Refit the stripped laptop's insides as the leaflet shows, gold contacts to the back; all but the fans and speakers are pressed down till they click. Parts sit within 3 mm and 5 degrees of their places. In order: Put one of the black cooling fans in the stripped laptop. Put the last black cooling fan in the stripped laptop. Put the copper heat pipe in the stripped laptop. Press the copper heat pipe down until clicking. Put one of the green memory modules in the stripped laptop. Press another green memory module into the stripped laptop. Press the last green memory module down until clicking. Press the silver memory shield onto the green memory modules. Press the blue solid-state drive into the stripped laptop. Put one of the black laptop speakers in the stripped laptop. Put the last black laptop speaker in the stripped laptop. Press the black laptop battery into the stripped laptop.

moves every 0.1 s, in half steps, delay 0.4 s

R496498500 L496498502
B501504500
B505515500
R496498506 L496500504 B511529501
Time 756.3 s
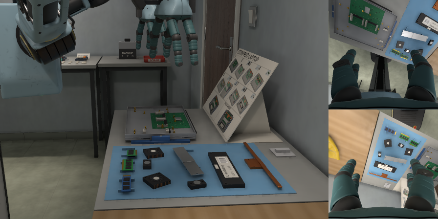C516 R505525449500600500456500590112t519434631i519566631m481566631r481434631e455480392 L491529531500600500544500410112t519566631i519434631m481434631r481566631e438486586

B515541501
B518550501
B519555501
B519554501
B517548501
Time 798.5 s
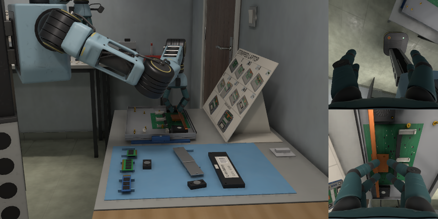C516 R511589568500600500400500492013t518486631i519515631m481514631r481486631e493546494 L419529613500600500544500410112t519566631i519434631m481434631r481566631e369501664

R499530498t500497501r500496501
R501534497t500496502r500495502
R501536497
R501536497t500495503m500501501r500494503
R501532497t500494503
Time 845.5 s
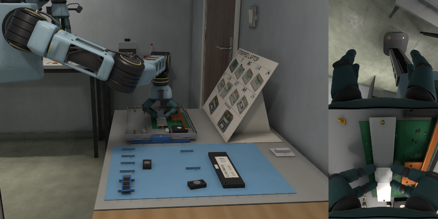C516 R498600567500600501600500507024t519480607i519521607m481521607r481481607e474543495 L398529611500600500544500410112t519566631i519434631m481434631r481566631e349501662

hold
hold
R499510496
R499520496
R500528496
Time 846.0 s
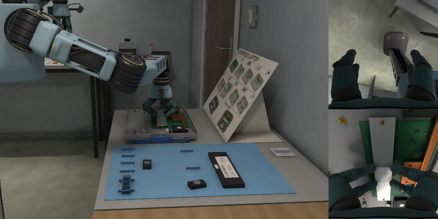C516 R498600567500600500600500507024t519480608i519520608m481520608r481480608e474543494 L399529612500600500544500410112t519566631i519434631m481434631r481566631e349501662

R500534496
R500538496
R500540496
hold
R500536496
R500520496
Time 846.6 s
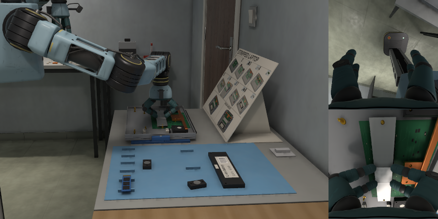C516 R498600567500600500600500507024t519480607i519521607m481521607r481480607e474543495 L398529611500600500544500410112t519566631i519434631m481434631r481566631e349501662

R500502496
R500498496
hold
hold
hold
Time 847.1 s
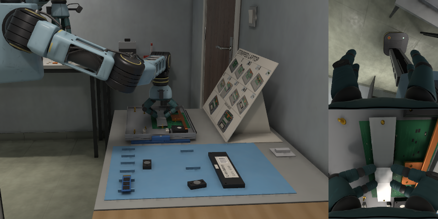C516 R498600567500600501600500507024t519480607i519521607m481521607r481481607e474543495 L398529611500600500544500410112t519566631i519434631m481434631r481566631e349501662

hold
Ri500498499m500498499r500503499
Rt500501500i500499500m500499500r500501500
Rt500499500i500501500m500501500r500499500
Rt500497500i500503500m500503500r500497500
hold
Rm500502500
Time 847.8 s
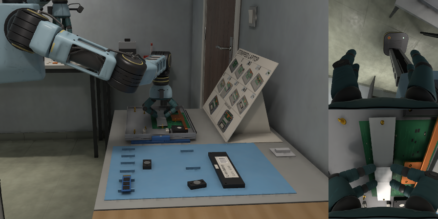C516 R498600567500600500600500507024t519480608i519520608m481521608r481480608e474543494 L399529612500600500544500410112t519566631i519434631m481434631r481566631e349501662

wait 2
R499494498m500499500
R499474498
R499452492r500499500
R492440460t500499501m500501501
R485442420i500501501r500499501
R479460383
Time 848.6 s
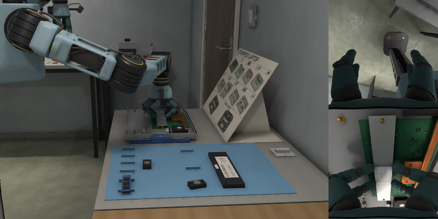C516 R498600567500600500600500507030t519477608i519523608m481523608r481477608e474543494 L399529611500600500544500410112t519566631i519434631m481434631r481566631e349501662

R475480363
R473496353
R474500351
R473502352
R473500353
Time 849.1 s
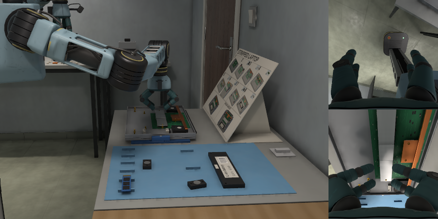C516 R496588556501600501600499507031t519476609i519524609m481523609r481476609e475539481 L399529612500600500544500410112t519566631i519434631m481434631r481566631e349501662

R473500353
R473500351
R473500351
R473500351
R473500353
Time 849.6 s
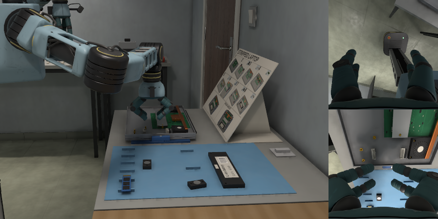C516 R490588523501600501600499507031t519476609i519524609m481524609r481476609e465532450 L399529611500600500544500410112t519566631i519434631m481434631r481566631e349501662

R471500354
R473498353
R474498355
R475502357e413436494
R473508364e428454499
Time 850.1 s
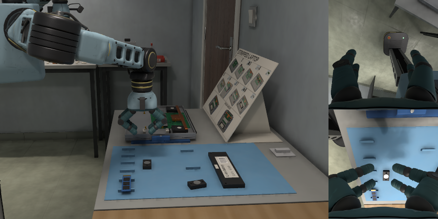C516 R485588490500600501600500507031t519476609i519524609m481524609r481476609e443511429 L399529611500600500544500410112t519566631i519434631m481434631r481566631e349501662

R479522394
R486536432
R494532468
R497516488
hold
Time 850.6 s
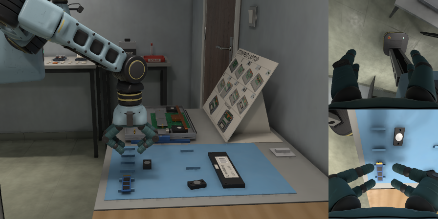C516 R479589457500600501600500507031t519476609i519524609m481524609r481476609e422494425 L399529611500600500544500410112t519566631i519434631m481434631r481566631e349501662

hold
hold
hold
hold
R498500505
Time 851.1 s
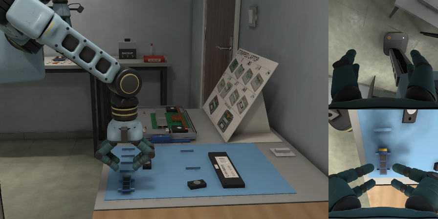C516 R478594448500600500600500507031t519476609i519524609m481524609r481476609e421493425 L399529611500600500544500410112t519566631i519434631m481434631r481566631e349501662

hold
hold
hold
hold
hold
hold
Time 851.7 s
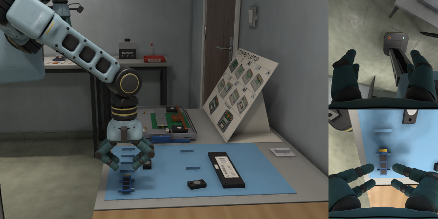C516 R477594449500600500600500507031t519476609i519524609m481524609r481476609e421493425 L399529611500600500544500410112t519566631i519434631m481434631r481566631e349501662

hold
R499524498t500505500i500495500m500495500r500505500
R499546498
R499552498t500501500i500499500m500499500r500501500
R500542500t500505497i500493496m500493496r500507496
R498532501t500501500i500499500m500499500r500501500
R496526501t500504498i500495497m500495497r500505497
R497516499t500499501i500501502m500501502r500499502
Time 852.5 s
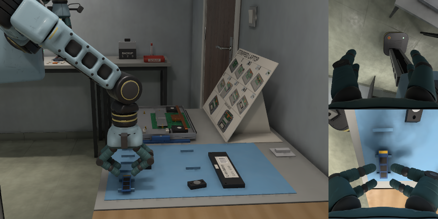C516 R478599448500600500600500507024t519480609i519520609m481520609r481480609e423495425 L399529611500600500544500410112t519566631i519434631m481434631r481566631e349501662

hold
Ri500502502m500502502r500498502
R498500501
Rm500502501r500498501
Rt500505500i500495500m500496501r500504501
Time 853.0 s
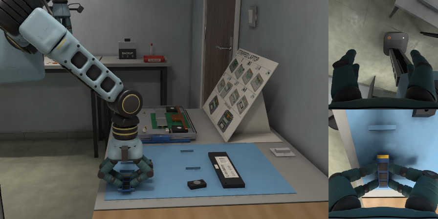C516 R478606448500600500600500507018t519483608i519517608m481517608r481483608e428498425 L399529611500600500544500410112t519566631i519434631m481434631r481566631e349501662

hold
Rt500505500i500495500m500496501r500504501
Rt500499500i500500499m500501500
Rt500501499i500498498m500498499r500502499
Rt500503498i500495497m500495497r500504497
Rm500495498
R498496501
R497488499
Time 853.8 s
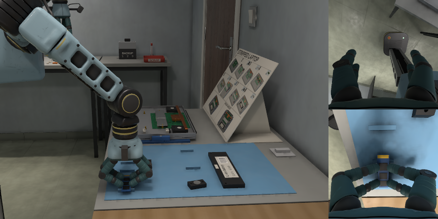C516 R478606448500600500600500507013t519486609i519515609m481515609r481486609e427498425 L399529611500600500544500410112t519566631i519434631m481434631r481566631e349501662

R497480499
R498474501
R498472501
R500474500
R500482500
hold
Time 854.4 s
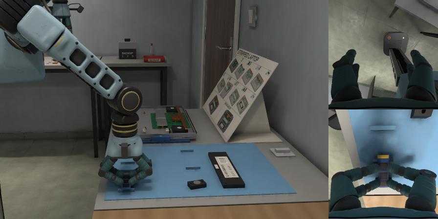C516 R477603448500600500600500507012t519486608i519514609m481514609r481486608e427497425 L399529611500600500544500410112t519566631i519434631m481434631r481566631e349501662

hold
hold
R500478515500508500500
R504458537500518500500e488498498
R511456575500538500500
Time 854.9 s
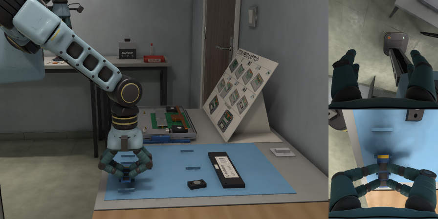C516 R478599448500600500600500507012t519486608i519514609m481514609r481486608e424495425 L399529611500600500544500410112t519566631i519434631m481434631r481566631e349501662

R519472611500558500500
R524488635500572500500
R528496644500576500500
R526500645502578499500
R526500645501578497500
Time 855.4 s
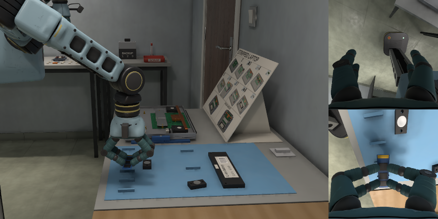C516 R479593457500600500600500491012t519486608i519514609m481514609r481486608e424495425 L399529611500600500544500410112t519566631i519434631m481434631r481566631e349501662

R526498645501578497500
R526498645501578497500
R524498646502578499500
R524500646502578499500e588584600
R523502642501576497500e577576611
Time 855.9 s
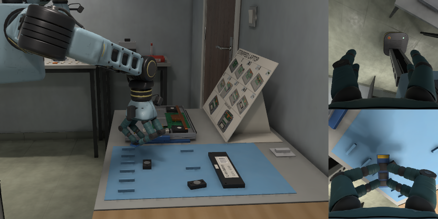C516 R485593489499600500578500437012t519486608i519514609m481514609r481486608e443511428 L399529611500600500544500410112t519566631i519434631m481434631r481566631e349501662

R523506633501570497500e564562612
R515520602501554497500
R508532563502534499500
R503526529502516499500
hold
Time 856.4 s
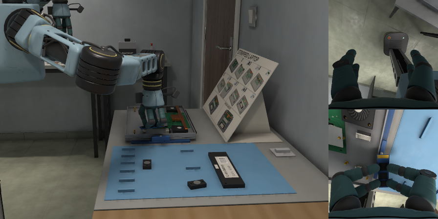C516 R492593522499600500528500404012t519486608i519514609m481514609r481486608e463533448 L399529611500600500544500410112t519566631i519434631m481434631r481566631e349501662

Rt500502499i500495497m500495497r500503499
hold
hold
R497500499
hold
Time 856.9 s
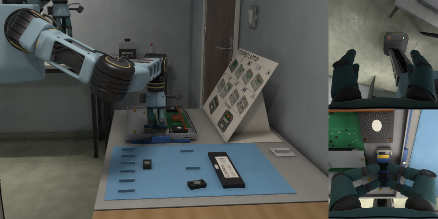C516 R494597534500600500508500400012t519486608i519514609m481514609r481486608e469540461 L399529611500600500544500410112t519566631i519434631m481434631r481566631e349501662

R497500497
hold
hold
hold
hold
hold
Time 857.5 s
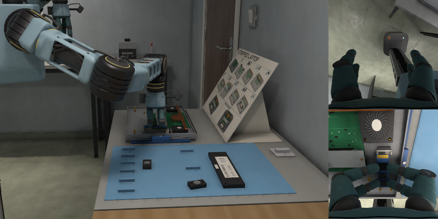C516 R493598533500600501508501400011t519486609i519513609m481513609r481486609e469540461 L399529611500600500544500410112t519566631i519434631m481434631r481566631e349501662

hold
R499504496500502500500
R500508496
R500512496
R499512498
R499512498
R500510500
R499508498
R497508499
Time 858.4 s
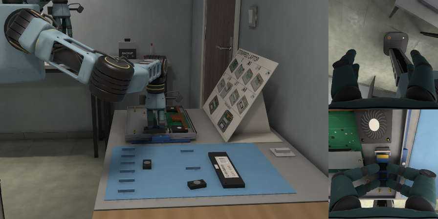C516 R494599533500600500507500400011t519486609i519513609m481513609r481486609e468540460 L399529611500600500544500410112t519566631i519434631m481434631r481566631e349501662

hold
hold
hold
R497510499
R497516499
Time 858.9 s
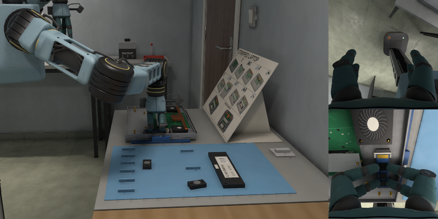C516 R494601533500600501507501400011t519486609i519513608m481513609r481486609e468541460 L399529611500600500544500410112t519566631i519434631m481434631r481566631e349501662

R497520499
R497524499
R497526499
R497528497
R497526497
R497524497
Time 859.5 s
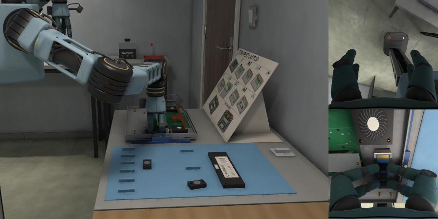C516 R494601533500600501507501400012t519486608i519514608m481514608r481486608e468541461 L398529611500600500544500410112t519566631i519434631m481434631r481566631e349501662

R497512497
R497500497
R497498497
hold
Rt500503499i500496498m500496498r500504498
R497500499
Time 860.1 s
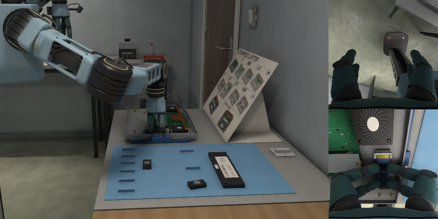C516 R494602533500600501507501400012t519486608i519514607m481514607r481486608e468541461 L398529611500600500544500410112t519566631i519434631m481434631r481566631e349501662

hold
Rt500502499i500497498m500497498r500503498
Rt500501500i500499500m500499500r500501500
Rt500499500i500501500m500501500r500499500
Rt500496500i500503500m500503500r500496500
Ri500504500m500504500
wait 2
Ri500501500m500501500
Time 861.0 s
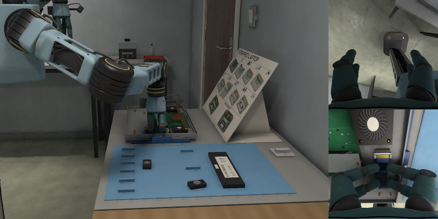C516 R494601533500600501507501400012t519486609i519514608m481514609r481486609e468541461 L399529611500600500544500410112t519566631i519434631m481434631r481566631e349501662

R497494499m500501500
R497480499
R499462498i500501500
R500448500
R497444499
R497460499
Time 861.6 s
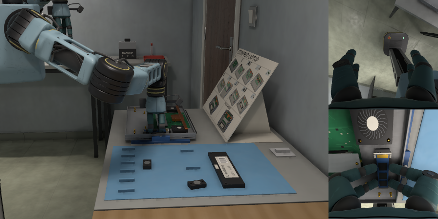C516 R494601533500600500507500400020t519482609i519518609m481518609r481482609e468541461 L399529611500600500544500410112t519566631i519434631m481434631r481566631e349501662

hold
hold
hold
hold
hold
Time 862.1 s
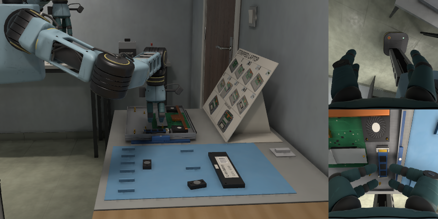C516 R493592533500600501507501400020t519482609i519519609m481518609r481482609e469538460 L399529611500600500544500410112t519566631i519434631m481434631r481566631e349501662

Rt500498503i500502503m500502503r500498503
Rt500488513i500511513m500512513r500488513
Rt500473521i500529522m500529522r500471522
Rt500463518i500540519m500540519r500460519
Rt500466509i500535510m500534510r500465510
Ri500522501m500522501r500477501
Rt500491499i500510499
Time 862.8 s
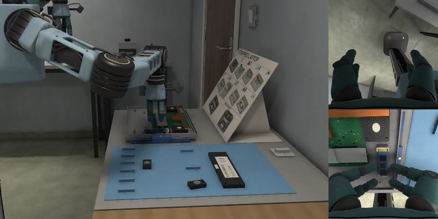C516 R494591533500600500507500400028t519478614i519522613m481522613r481479613e469538460 L399529611500600500544500410112t519566631i519434631m481434631r481566631e349501662

Rr500496499
hold
R499492487499510498500t500512500i500488500m500488500r500512500
R497482467499528498500t500512500i500488500
R494480436500554500500t500511500i500489500m500489500r500511500
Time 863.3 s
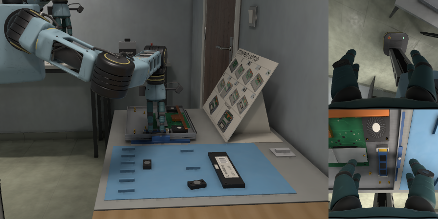C516 R494591533500600500507500400112t519435632i519564631m481564631r481435631e469538460 L399529611500600500544500410112t519566631i519434631m481434631r481566631e349501662

R490486405500578500500t500510499i500490499m500489499r500511499
R488494384501594502500t500511500i500489500m500489500r500511500
R487498376500602500500t500511500i500489500m500489500r500512500
R487500376499604503500t500512500i500488500m500488500r500512500
R489500375499604503500t500511500i500489500m500488500r500512500
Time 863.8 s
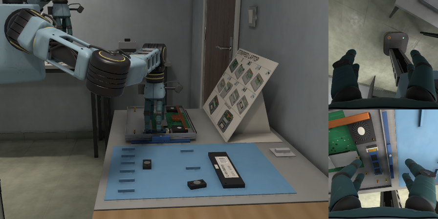C516 R493589525500600500485500401090t519447631i519554632m481553631r481447631e467536455 L399529611500600500544500410112t519566631i519434631m481434631r481566631e349501662

R489500377499604503500t500512500i500489500m500488500r500512500
R488500378498602501500t500512500i500488500m500488500r500512500
R489508392498590501500t500505500i500489500m500495500r500505500
R491522418500568500500t500504500i500494500m500495500r500505500
R494526448500544500500t500504499i500496499m500495499r500505499
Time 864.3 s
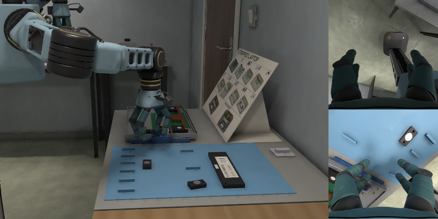C516 R491588498500600501418500442056t519465631i519537631m481536631r481464631e452522435 L399529611500600500544500410112t519566631i519434631m481434631r481566631e349501662

R496518474t500512497i500485496m500483496r500517496
Rt500504499i500493499m500494499r500506499
Rt500497501i500502501m500502501r500498501
hold
Ri500505501
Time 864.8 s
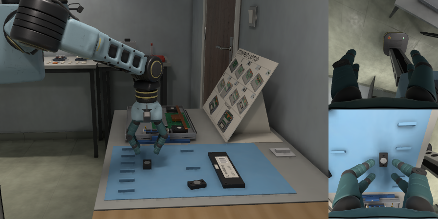C516 R489592478500600501400500495033t519476631i519525631m481525631r481475631e440507428 L399529611500600500544500410112t519566631i519434631m481434631r481566631e349501662

hold
hold
R499498503
hold
R499498503
hold
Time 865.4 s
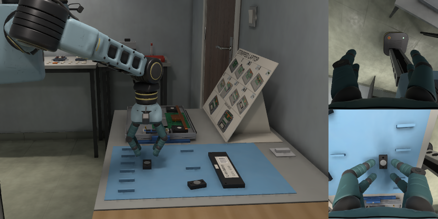C516 R489593478500600500400500496032t519476631i519524631m481524631r481476631e440507427 L399529611500600500544500410112t519566631i519434631m481434631r481566631e349501662

hold
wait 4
R497520499t500501500i500499500m500499500r500501500
R497540497
R497552497
R497548499
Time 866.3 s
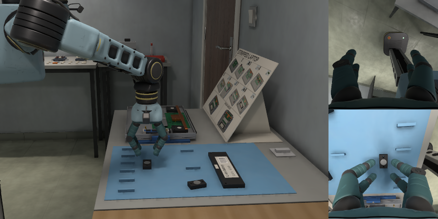C516 R489592478500600500400500496033t519476631i519524631m481524631r481476631e440507428 L399529611500600500544500410112t519566631i519434631m481434631r481566631e349501662

R497530499
hold
hold
hold
Rm500501500
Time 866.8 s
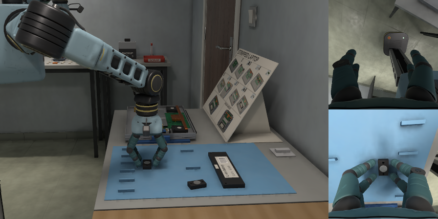C516 R489601478500600500400500496031t519477631i519524631m481523631r481477631e442510428 L399529611500600500544500410112t519566631i519434631m481434631r481566631e349501662

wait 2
Rt500505500i500495500m500495500r500505500
hold
Rt500505500m500495500r500505500
Rt500506500i500494500m500495500r500505500
Rt500505500m500499500r500501500
Rt500501500i500494500
Rt500503499i500494498m500494498r500506498
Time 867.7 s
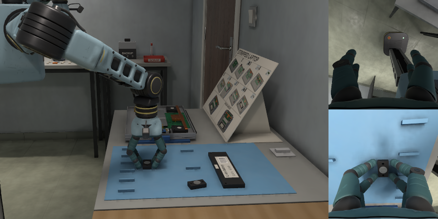C516 R489602478500600500400500496027t519480631i519522631m481520631r481480631e443511428 L399529611500600500544500410112t519566631i519434631m481434631r481566631e349501662

Rt500507497i500488496m500487496r500512496
Rt500511495i500482493m500482493r500517493
Rt500511496i500481493m500482493r500517494
R500498500m500482493
R500490500i500482493r500516494
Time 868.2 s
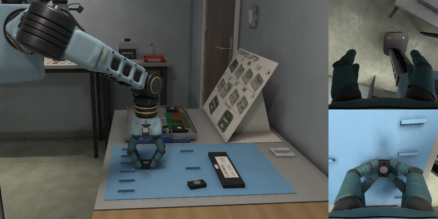C516 R489602478500600500400500497022t519483632i519521632m481519631r481481631e443511428 L399529611500600500544500410112t519566631i519434631m481434631r481566631e349501662

R500478500
R497464499
R497466499
R497478499
hold
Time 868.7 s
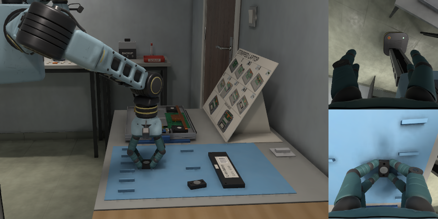C516 R489602478500600500400500496019t519485631i519519631m481518631r481483631e443510428 L399529611500600500544500410112t519566631i519434631m481434631r481566631e349501662

hold
hold
hold
R496474510
R492452527
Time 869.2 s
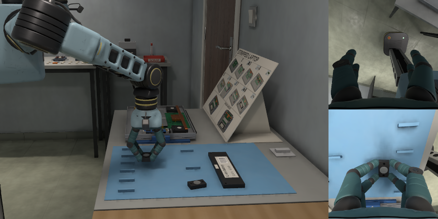C516 R489596477500600500400500496019t519485631i519519631m481518631r481483631e441508428 L399529611500600500544500410112t519566631i519434631m481434631r481566631e349501662

R482452563500498500500
R475466598500496500500
R470484624500496500500
R468494634500496500500
R466498636500496500500e577596562
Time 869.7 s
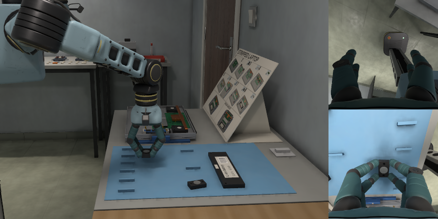C516 R489592479500600500400500496019t519485631i519519631m481518631r481483631e440507428 L399529611500600500544500410112t519566631i519434631m481434631r481566631e349501662

R464500635500496500500e578592581
R465502633502496499500
R468506623502496499500
R475518594
R483528559
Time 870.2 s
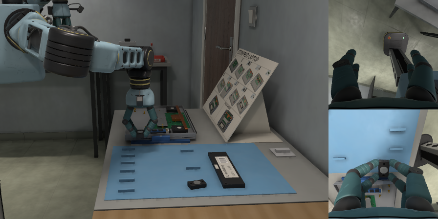C516 R482588505500600500400500494019t519485631i519519631m481518631r481483631e453523436 L399529611500600500544500410112t519566631i519434631m481434631r481566631e349501662

R492524527
R495512509
hold
hold
hold
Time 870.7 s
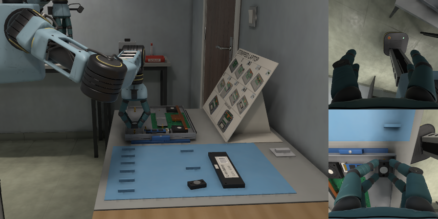C516 R476591530500600500400500491019t519485631i519519631m481518631r481483631e465539454 L399529612500600500544500410112t519566631i519434631m481434631r481566631e349501662

R499498498500498500500
hold
hold
hold
hold
hold
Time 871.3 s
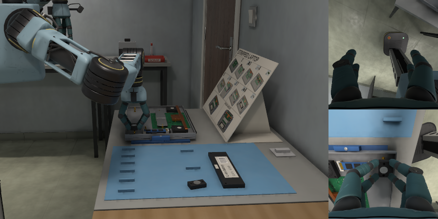C516 R476593531500600500400500491019t519485631i519519631m481518631r481483631e465540455 L399529611500600500544500410112t519566631i519434631m481434631r481566631e349501662

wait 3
R499504498
R501508497
R499512498
R499514498
R497514499
R497514499
R497510499
R499508498
